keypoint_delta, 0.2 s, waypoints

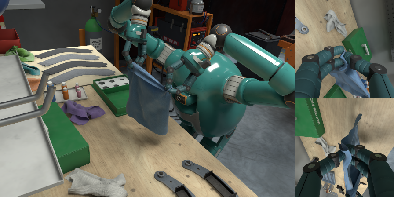R -30 366 861, -10 92 -37, 77 31 56, 0, tips 0 -6 144, 12 7 146, -12 8 146. L 97 363 696, -65 65 -38, -72 -69 7, 0, tips 0 5 143, 12 -9 146, -12 -7 145. Base. Camera 654, 4 51 86, 100 -7 0

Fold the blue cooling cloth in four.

R504501502493497497492498497t500508496i500493497m500492497 L509511504486478496484479491t500493496i500508497m500504498
